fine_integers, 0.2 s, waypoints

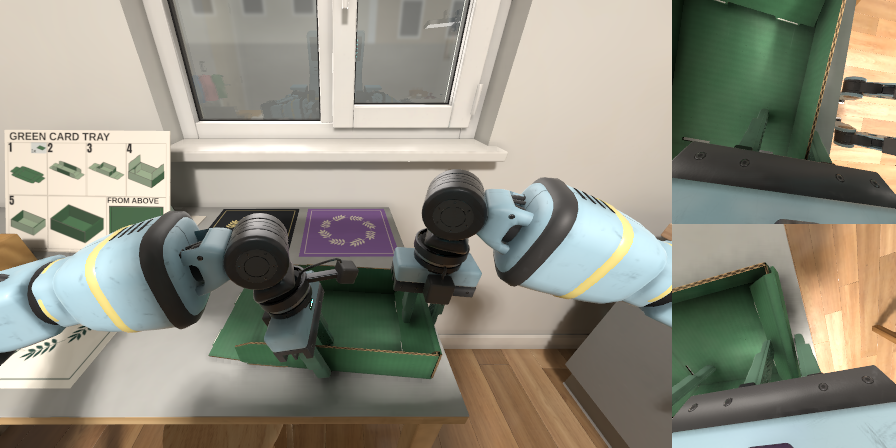R 531 -139 825, 1 3 -100, -9 -100 -3, 30. L 482 19 797, -4 -35 -94, -100 8 1, 43. Base. Head 0 31. Camera 248 0 1175, 85 0 -52, 0 -100 0
53121,-13868,82483,-31054,1347,-121,3017,48197,1869,79734,19337,-21019,3392,4273,0,0,0,-11,5492

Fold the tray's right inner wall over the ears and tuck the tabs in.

53223,-13727,81930,-31107,1344,-97,3318,48205,1861,78740,19323,-20955,3139,4292,0,11,2,-17,5494
